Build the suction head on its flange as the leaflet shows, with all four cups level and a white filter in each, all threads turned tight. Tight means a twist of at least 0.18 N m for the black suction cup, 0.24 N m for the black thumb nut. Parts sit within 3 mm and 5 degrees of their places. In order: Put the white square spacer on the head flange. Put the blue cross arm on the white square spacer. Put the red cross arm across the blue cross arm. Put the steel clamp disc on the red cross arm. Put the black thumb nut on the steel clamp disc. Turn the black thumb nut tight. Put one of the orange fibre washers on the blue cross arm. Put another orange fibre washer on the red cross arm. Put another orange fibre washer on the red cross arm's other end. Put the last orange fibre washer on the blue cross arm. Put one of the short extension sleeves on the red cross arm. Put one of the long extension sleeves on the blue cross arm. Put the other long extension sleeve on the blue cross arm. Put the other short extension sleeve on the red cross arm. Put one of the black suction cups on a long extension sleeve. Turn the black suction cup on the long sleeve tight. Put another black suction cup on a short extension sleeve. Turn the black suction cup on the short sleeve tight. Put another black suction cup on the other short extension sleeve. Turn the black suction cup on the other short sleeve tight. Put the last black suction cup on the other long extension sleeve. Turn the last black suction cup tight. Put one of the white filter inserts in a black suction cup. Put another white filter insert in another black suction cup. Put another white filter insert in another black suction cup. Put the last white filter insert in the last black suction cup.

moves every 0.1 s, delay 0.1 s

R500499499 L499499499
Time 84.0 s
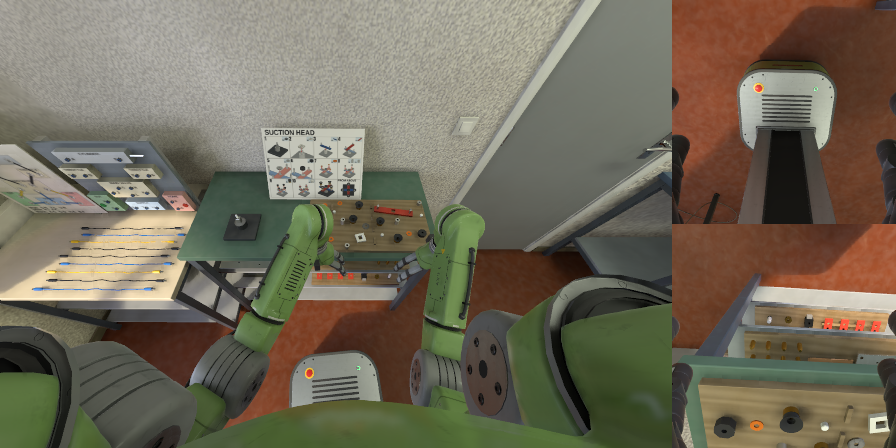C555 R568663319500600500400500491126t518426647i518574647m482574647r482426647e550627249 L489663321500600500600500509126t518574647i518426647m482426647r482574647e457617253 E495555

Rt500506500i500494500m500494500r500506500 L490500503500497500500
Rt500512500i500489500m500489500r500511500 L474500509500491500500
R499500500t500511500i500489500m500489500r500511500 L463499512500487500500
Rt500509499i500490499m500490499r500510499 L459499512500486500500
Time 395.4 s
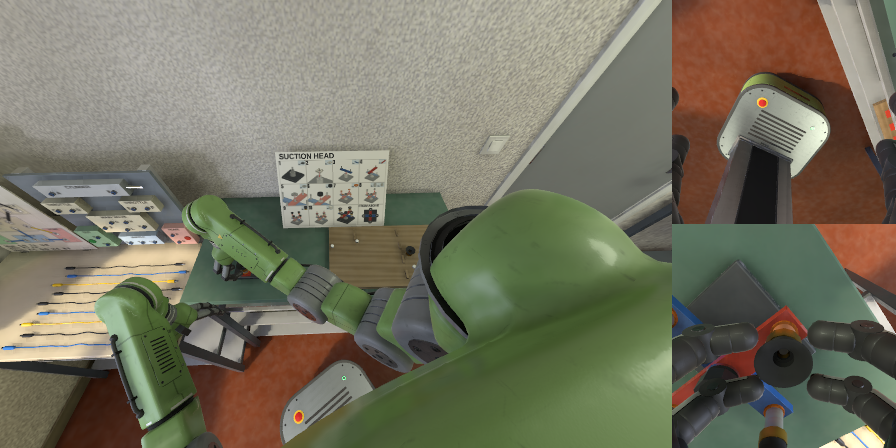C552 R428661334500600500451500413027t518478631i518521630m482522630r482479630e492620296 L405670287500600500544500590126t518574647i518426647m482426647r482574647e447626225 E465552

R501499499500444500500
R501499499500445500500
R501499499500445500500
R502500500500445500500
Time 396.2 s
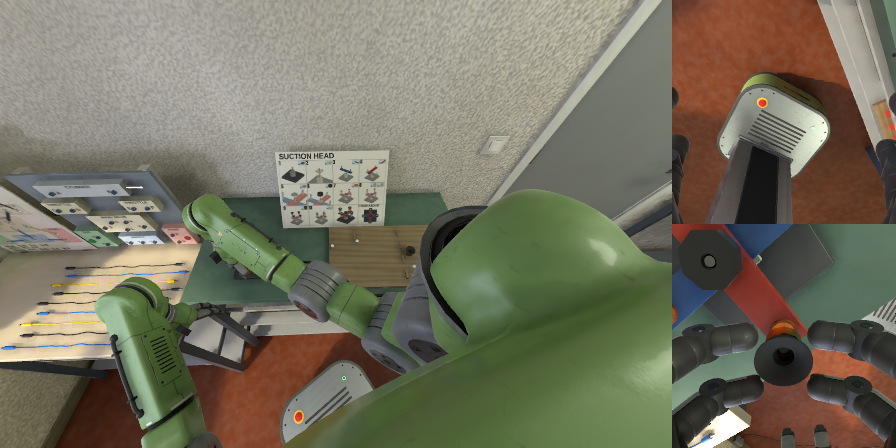C552 R428661334500600500588500453027t518478631i518521630m482522630r482479630e493613295 L405670287500600500544500590126t518574647i518426647m482426647r482574647e447626225 E465552

R501499499500444500500
R501500499500444500500
R501499500500445500500
R501499500500445501500
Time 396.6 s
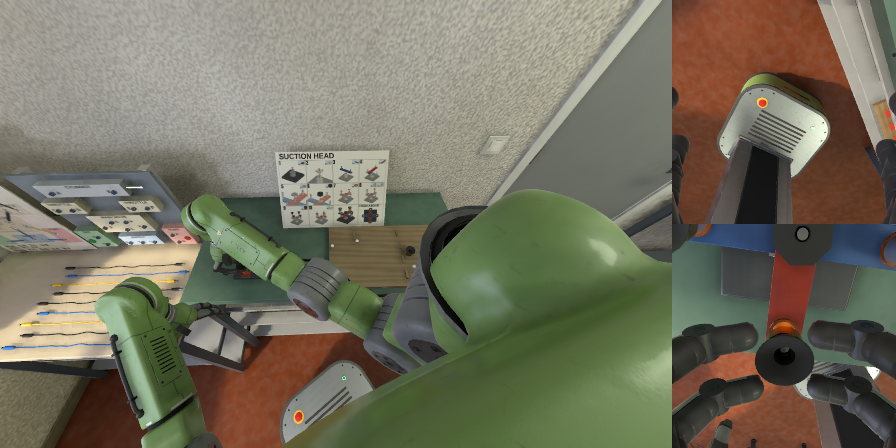C552 R428661334500600500595500530027t518478631i518521630m482522630r482479630e494610295 L405670287500600500544500590126t518574647i518426647m482426647r482574647e447626225 E465552

R501499500500445501500
R502500500500444500500
R502499499500448500500
R501499499500467500500
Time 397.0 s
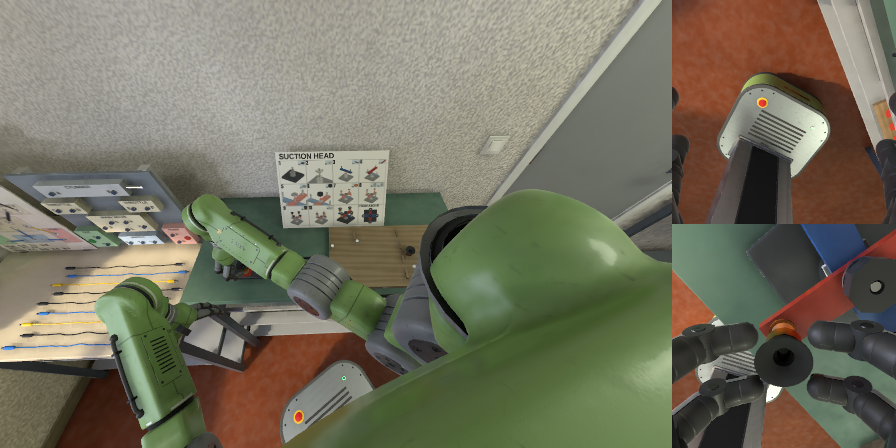C552 R428661334500600500545500589027t518478631i518521630m482522630r482479630e494606295 L405670287500600500544500590126t518574647i518426647m482426647r482574647e447626225 E465552

R501499500500487500500
hold
Re501487499
hold
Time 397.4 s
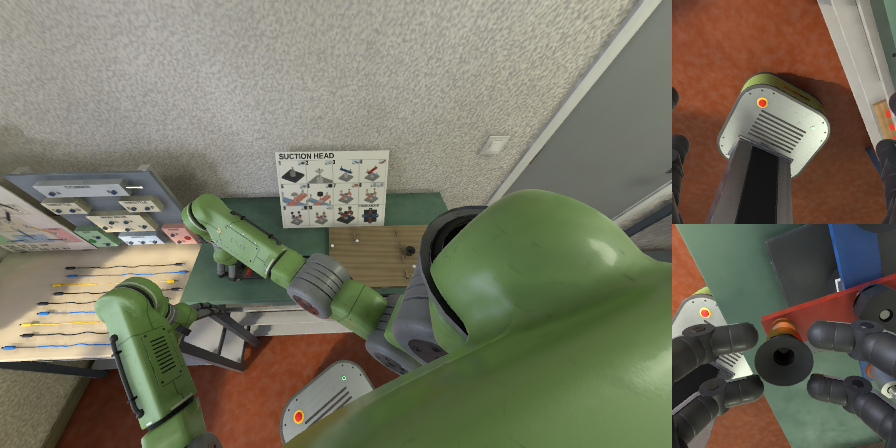C552 R428661334500600500526500596027t518478631i518521630m482522630r482479630e494605295 L405670287500600500544500590126t518574647i518426647m482426647r482574647e447626225 E465552

R501499499
Re501494499
hold
hold
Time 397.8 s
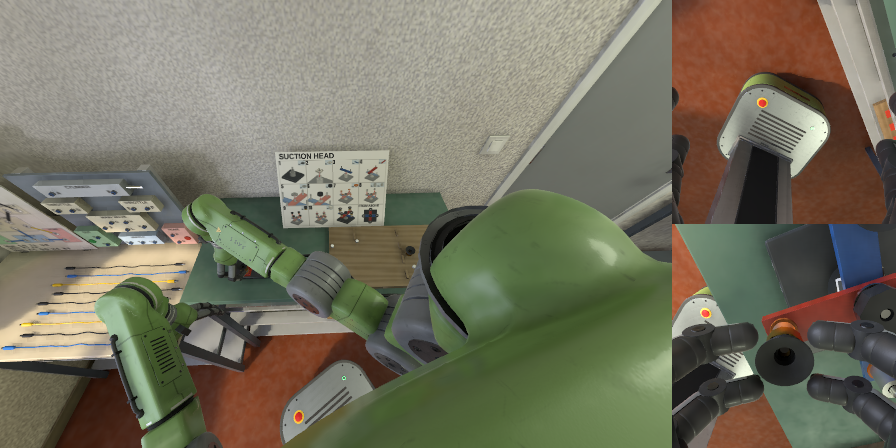C552 R428661334500600500527500596027t518478631i518521630m482522630r482479630e495603295 L405670287500600500544500590126t518574647i518426647m482426647r482574647e447626225 E465552

R501500499500501500500t500504500i500497500m500498500r500502500
R501500499500502500500t500506500i500495500m500496500r500504500
R501499500500503500500r500504500
R501499500500503500500t500503500i500495500m500496500r500504500
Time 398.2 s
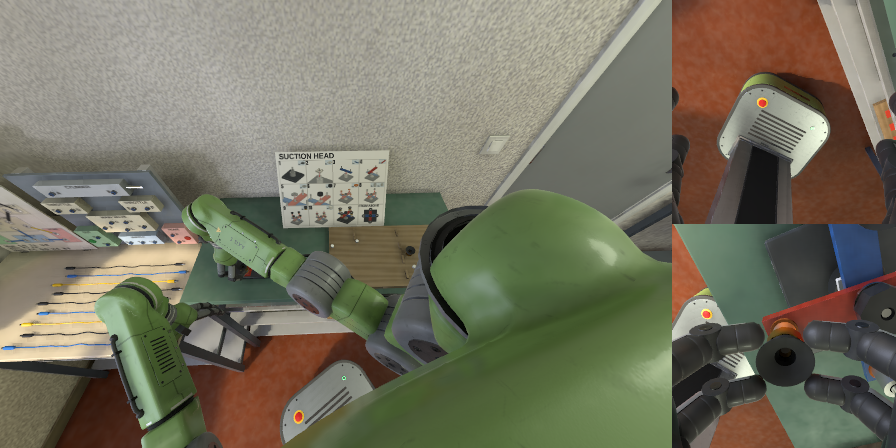C552 R428661334500600500529500596019t518483631i518518630m482519630r482481630e495603294 L405670287500600500544500590126t518574647i518426647m482426647r482574647e447626225 E465552

R501499500500503500500t500502500i500495500m500496500r500504500
R501499499500506500500t500497500i500498500m500496501r500504501
R501499499501524501500i500501500m500501501r500504501
R501500499501545501500t500502498i500497498m500498498r500502498
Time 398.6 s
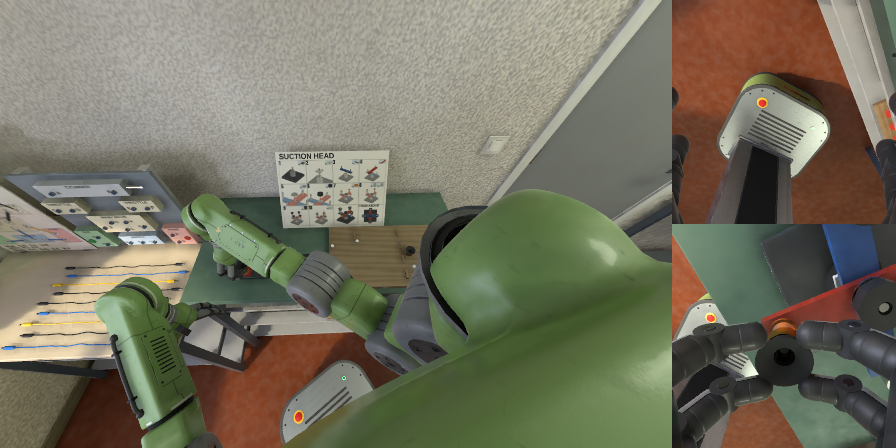C552 R428661334500600500537500593016t518483631i518515631m482516631r482485631e494603295 L405670287500600500544500590126t518574647i518426647m482426647r482574647e447626225 E465552

R502500499500556500500t500505497i500493496m500494496r500505496
R501500500499558500500t500507497i500490495m500491495r500508495
R501499499500558500500m500492497e498506501
R501498499500558500500t500505498i500491496r500508496
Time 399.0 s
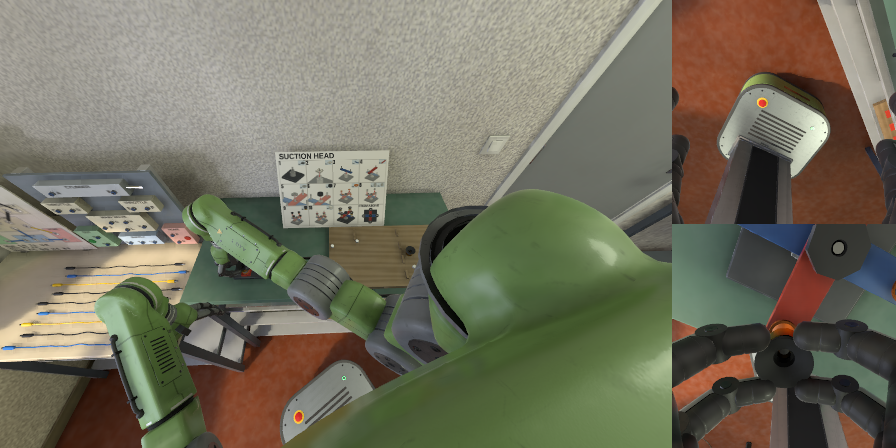C552 R428661334500600500592500540011t518486629i518513629m482514629r482487629e494607295 L405670287500600500544500590126t518574647i518426647m482426647r482574647e447626225 E465552

R501498499500557500500
R501499499500557500500i500491496m500493497r500509496
R501499499501558500500t500505498i500491496
R501498499501558500500
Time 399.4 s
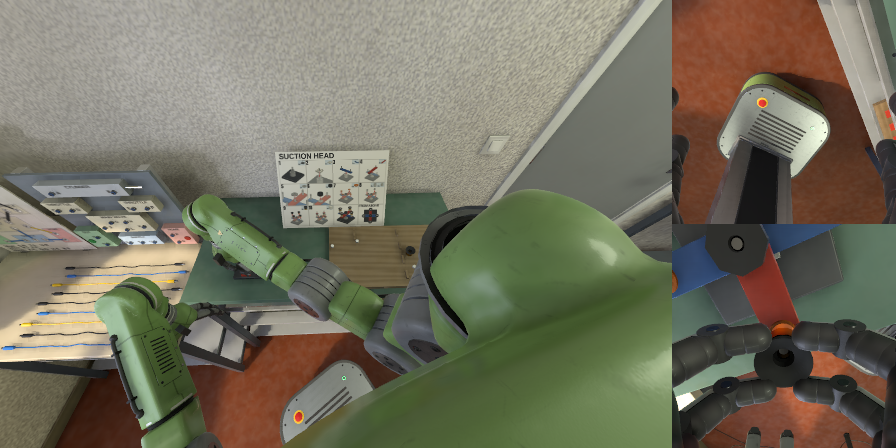C552 R428661334500600500591500459010t518486629i518512630m482513629r482487629e494610295 L405670287500600500544500590126t518574647i518426647m482426647r482574647e447626225 E465552

R501499499500558500500
R501499499500558500500
R501499499500557500500
R501499499500558500500
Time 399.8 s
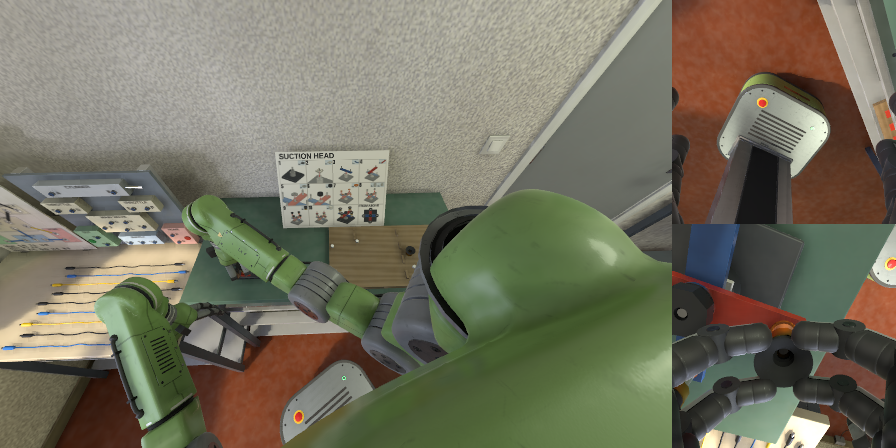C552 R428661334500600500531500405010t518486629i518512630m482513629r482487630e493614295 L405670287500600500544500590126t518574647i518426647m482426647r482574647e447626225 E465552

R501499499500558501500
R501499499500558500500
R501499499500557500500
R502499499500556500500t500506498i500490495m500493497r500509496
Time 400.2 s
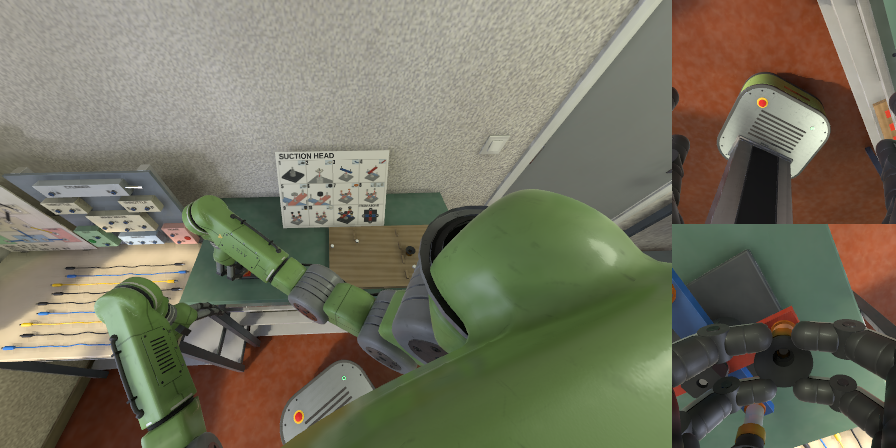C552 R428661334500600500451500413010t518486629i518512630m482513629r482487630e493618295 L405670287500600500544500590126t518574647i518426647m482426647r482574647e447626225 E465552

R502499499500551500500
R502499499500546500500
R502499499500543500500t500504498i500491496m500494498r500507497
R502499499500542501500t500505497i500491495m500493497r500508496
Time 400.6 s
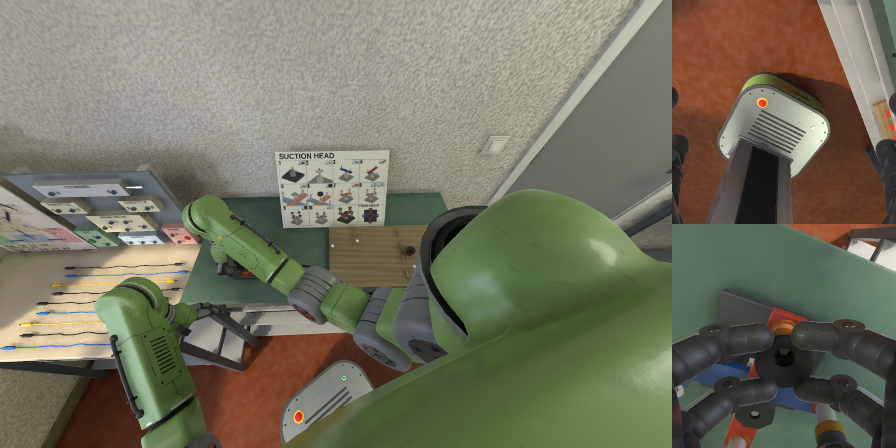C552 R428661334500600500406500466009t518487630i518512630m482513629r482488630e492621296 L405670287500600500544500590126t518574647i518426647m482426647r482574647e448626224 E465552

R503499499500542500500i500490495m500492497r500509496
R503499499500542500500t500506497m500491496
R502499499500543500500
R502498499500541501500
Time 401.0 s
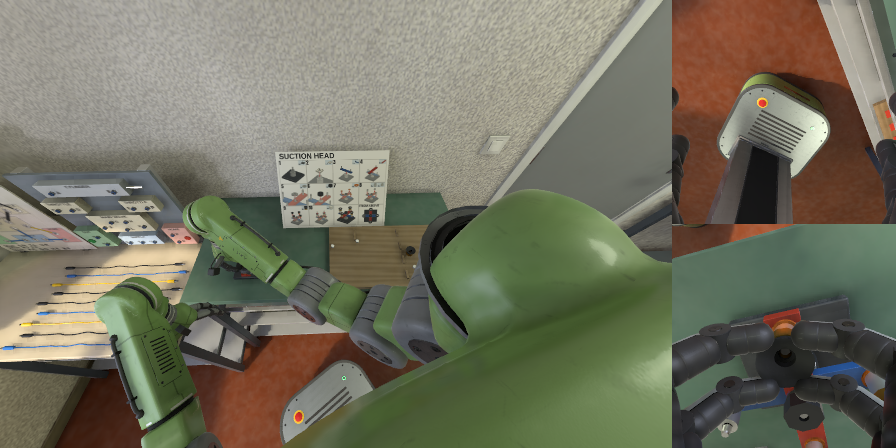C552 R429661334500600500403500524009t518487630i518512631m482513630r482489630e492623296 L406670287500600500544500590126t518574647i518426647m482426647r482574647e448626224 E465552

R502498499500532501500
R502498499500522500500
R503497500501516500500
R503497501501515500500
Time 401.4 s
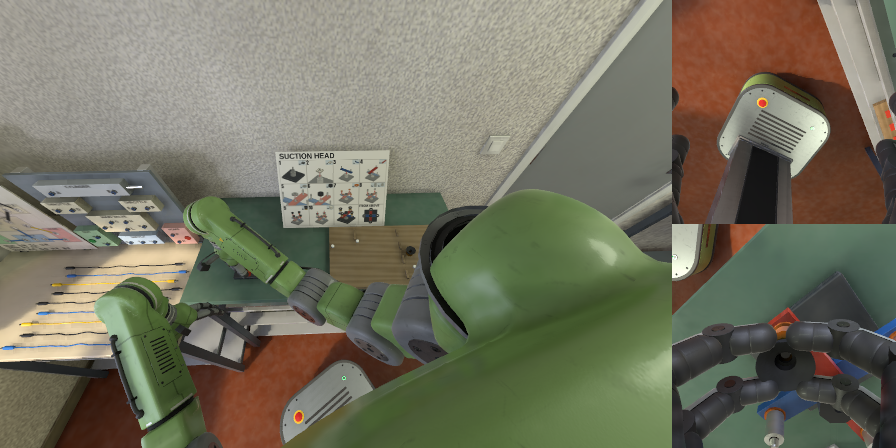C552 R429662334500600500420501560004t518489629i518509630m482515630r482489630e492625296 L406670287500600500544500590126t518574647i518426647m482426647r482574647e448626224 E465552

R503496500500515501500
R503496500500515501500t500505498i500492496m500489495r500508495
R503496500500514501500
R502495500501514500500i500491495r500507496
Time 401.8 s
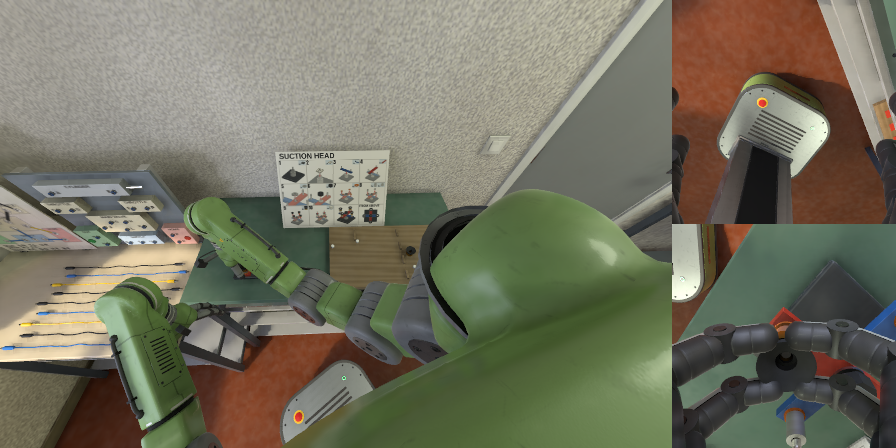C552 R429662333500600500434500575003t518490629i518508630m482512630r482492629e492626296 L406670287500600500544500590126t518574647i518426647m482426647r482574647e448626224 E465552

R502495500501514500500m500490495
R502495500501515501500
R502498499500498500500
R502498499500493500500
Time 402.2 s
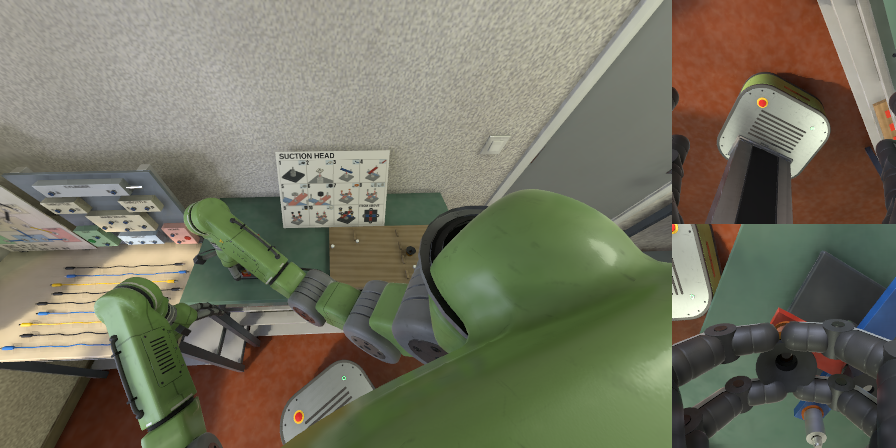C552 R429662333500600500447500585000t518490629i518506630m482512630r482495629e491626296 L406670286500600500544500590126t518574647i518426647m482426647r482574647e448626224 E465552

Rt500506497i500492495m500490495r500506496
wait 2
Rt500504498i500493496m500492496r500505497
R503497499501500501500t500501500i500497499m500497499r500502499
Rt500499500i500501500m500501500r500499500
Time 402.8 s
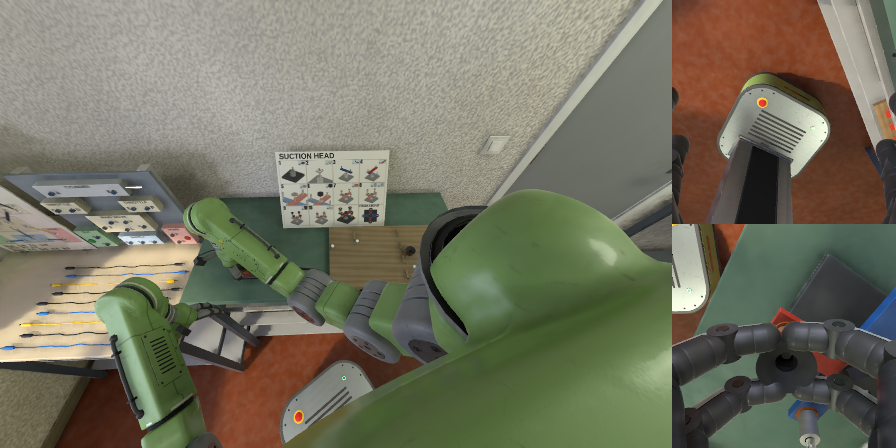C552 R429663333501600500442501581000t518491629i518507630m482511630r482494629e491626296 L406670287500600500544500590126t518574647i518426647m482426647r482574647e448626224 E465552

Rt500499500
Rt500498499i500501499m500501499r500498499
Rt500497499i500502499m500501499r500497499
R502498500t500494500i500506499m500504499r500492500
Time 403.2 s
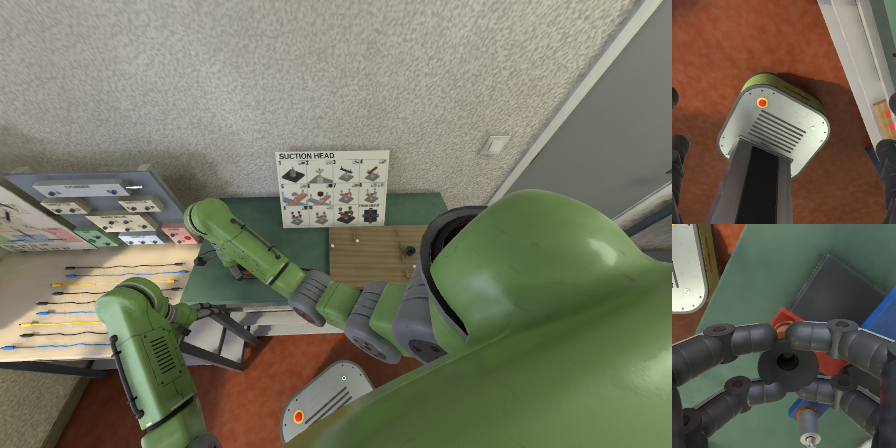C552 R429662333500600500441500581004t518489629i518509630m482514631r482494629e491626296 L406670287500600500544500590126t518574647i518426647m482426647r482574647e448626224 E465552

Rt500489501i500513500m500510500r500483501
Rt500493501i500515500m500511500r500482501
Ri500513500r500489501
Ri500505500m500501500r500498500
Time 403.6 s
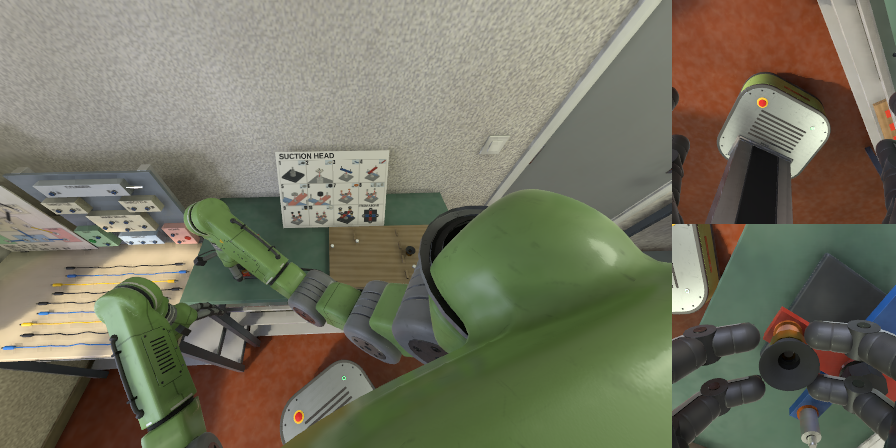C552 R429662334500600501442500581026t518479630i518521630m482524630r482478630e491626297 L405670287500600500544500590126t518574647i518426647m482426647r482574647e447626225 E465552

R501498500i500499501m500497501r500502501
R501492500i500496501
R503486500499499501500m500497500r500502500
R512484503500496501500r500501500
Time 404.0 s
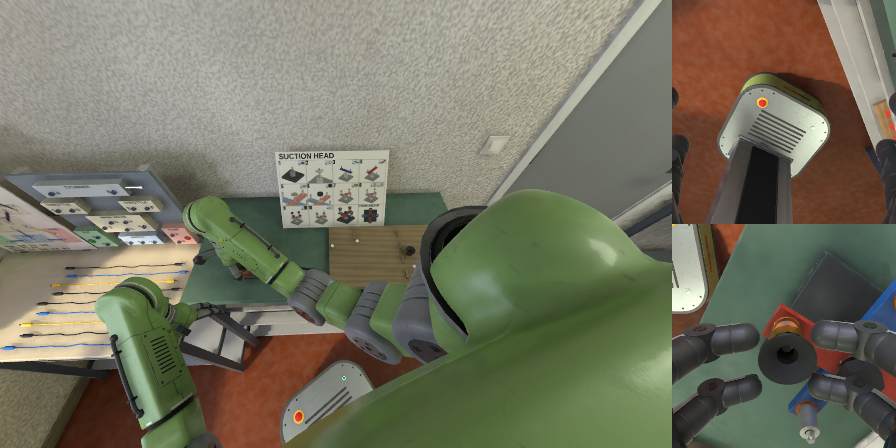C552 R429660334500600500441500581027t518479630i518522631m482522631r482478631e491626296 L405670287500600500544500590126t518574647i518426647m482426647r482574647e447626225 E465552

R523487508500492500500t500498501i500501500m500501500r500499500
R535491513500487499500
R543496516500483499500
R547500518500481500500
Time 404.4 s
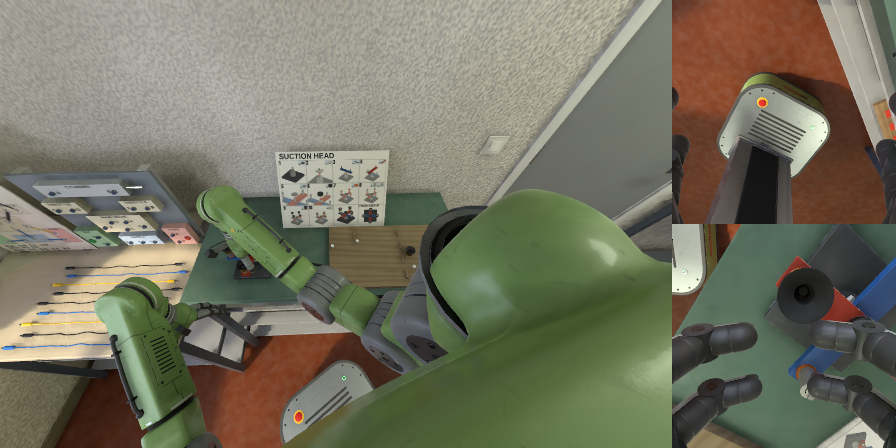C552 R439656338499600500431499572029t518478631i518522631m482522631r482478631e497622297 L405670287500600500544500590126t518574647i518426647m482426647r482574647e447626225 E465552

R548502519500481500500
R548504519500481499500
R548505518500481499500
R548506517500481499500
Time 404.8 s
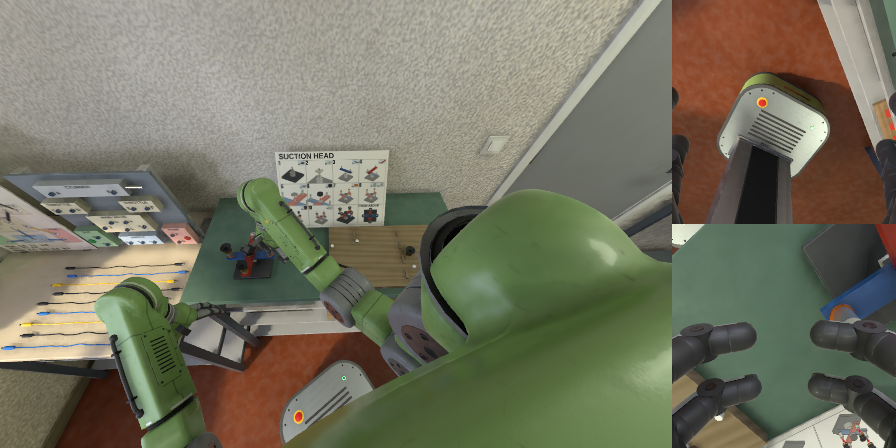C552 R458657346499600500414499551029t518477631i518523631m482523631r482477631e509622295 L405670287500600500544500590126t518574647i518426647m482426647r482574647e447626225 E465552

R548506517500481499500
R549506515500480499500
R549505514500481499500
R550505512501481499500
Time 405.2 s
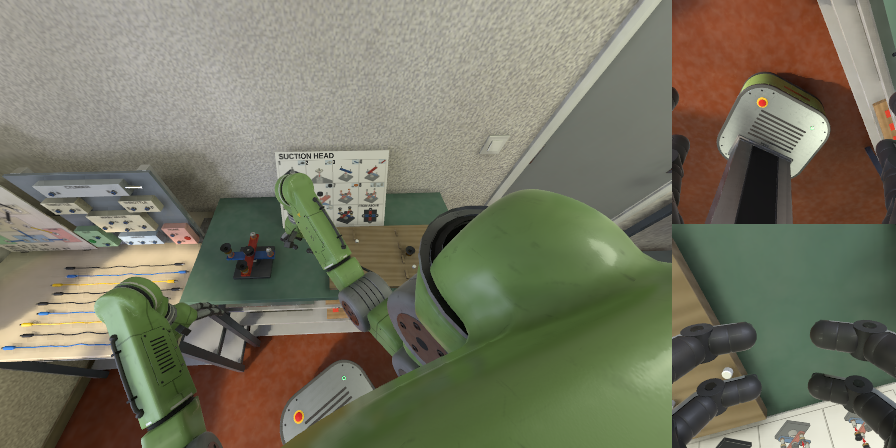C552 R478659353499600499403499525029t518477631i518523631m482523631r482477631e519622293 L405670287500600500544500590126t518574647i518426647m482426647r482574647e447626225 E465552

R550506511501481499500
R550506509500481499500
R550505507500481499500
R551505506500481499500
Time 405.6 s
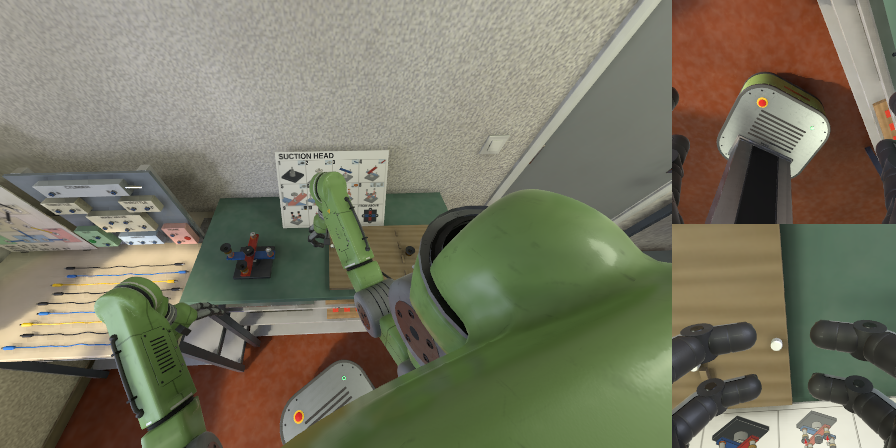C552 R499661357499600500400499498029t518477631i518523631m482523631r482477631e527622290 L405670287500600500544500590126t518574647i518426647m482426647r482574647e447626225 E465552

R550505505501481499500
R551505503501481499500
R551505502500482499500
R551505502500482499500
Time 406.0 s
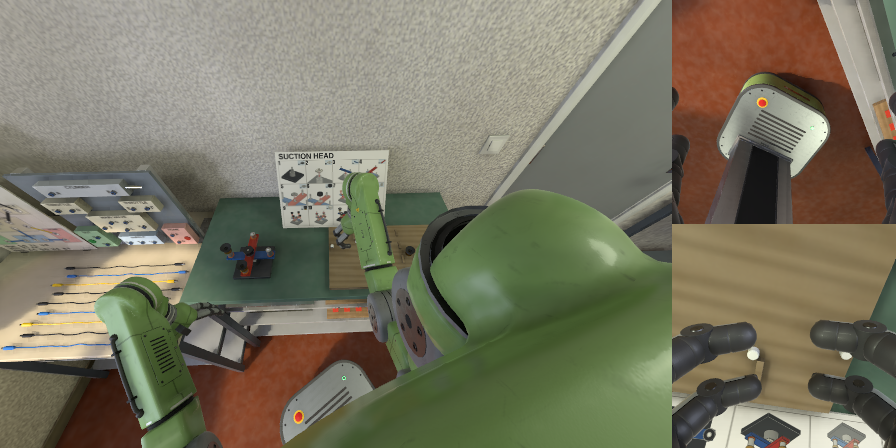C552 R520664359499600500404499470029t518477631i518523631m482523631r482477631e532621286 L405670287500600500544500590126t518574647i518426647m482426647r482574647e447626225 E465552

R550505502500481499500
R551505501500481499500
R551505500501481499500
R551506498501481499500
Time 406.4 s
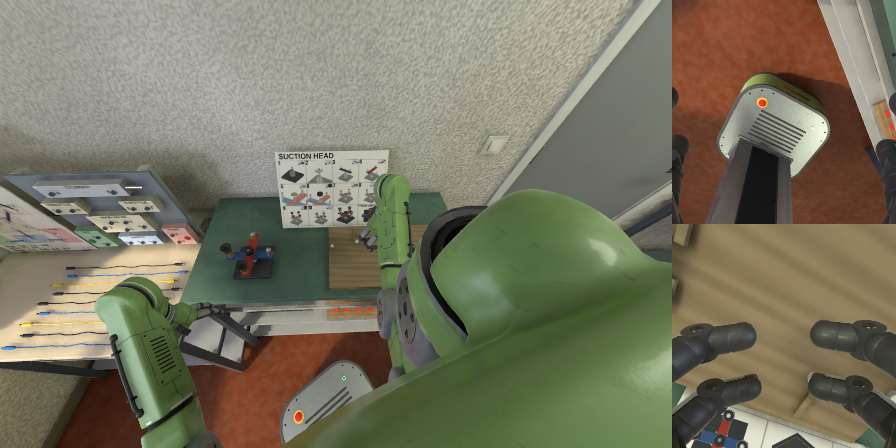C552 R541666361499600500416499446029t518477631i518523631m482523631r482477631e536620286 L405670287500600500544500590126t518574647i518426647m482426647r482574647e447626225 E465552

R550507496500481499500
R550507496500481499500
R546508498500483499500
R536509499501487499500
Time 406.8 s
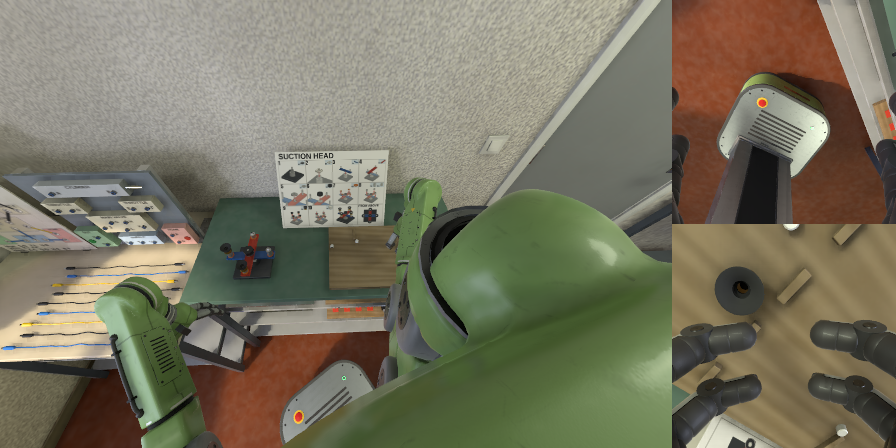C552 R561669360499600500433499425029t518477631i518523631m482523631r482477631e540619287 L405670287500600500544500590126t518574647i518426647m482426647r482574647e447626225 E465552

R525509499501491499500
R513506499500495499500
hold
hold
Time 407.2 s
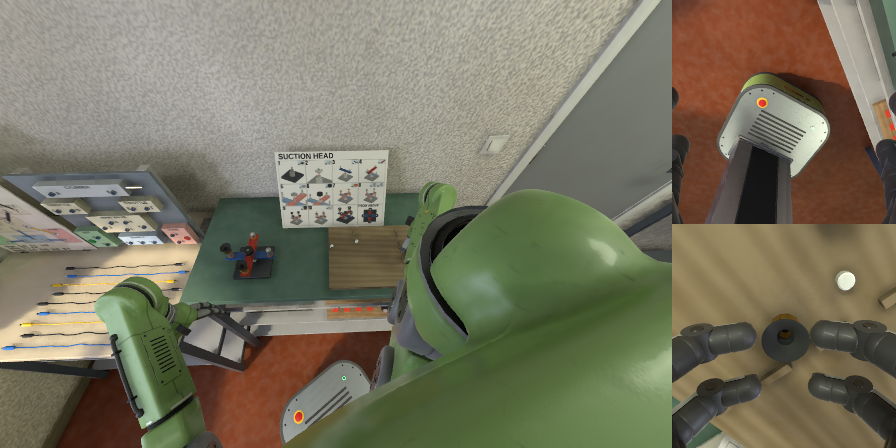C552 R570672360499600500443499418029t518477631i518523631m482523631r482477631e543619289 L405669287500600500544500590126t518574647i518426647m482426647r482574647e446626225 E465552

R499500498
R499501498
R499506498
R499512499
